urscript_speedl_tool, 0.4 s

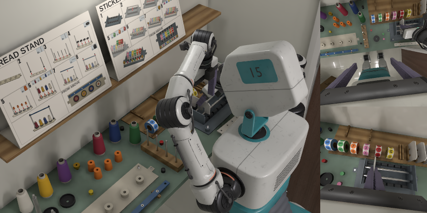R 152 1298 1507, -36 88 30, 64 0 76, 3. L 119 1036 1207, 0 100 0, 64 0 77, 128. Base. Camera 1382, -1 66 75, 100 2 0

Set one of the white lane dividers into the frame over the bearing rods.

speedl(in_tool([-0.015, 0.006, 0.027, 0.00, 0.00, 0.00]), a=5) # right
rq_move(254) # right
speedl(in_tool([0.000, 0.000, 0.000, 0.00, 0.00, 0.00]), a=5) # left
rq_move(0) # left
set_base([0.000, 0.000, 0.000])
